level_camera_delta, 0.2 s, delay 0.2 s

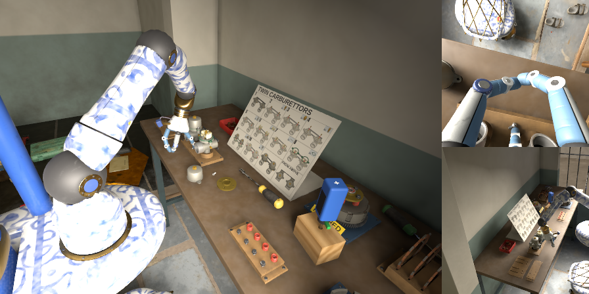R -189 524 825, -25 94 -24, -24 18 95, 68, tips 0 2 140, 9 7 143, -98 56 127. Base. Camera 1410, 1 52 85, 100 -2 0

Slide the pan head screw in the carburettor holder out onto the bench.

R499494492496499505502t500507495i485490490m501500500 B500500500
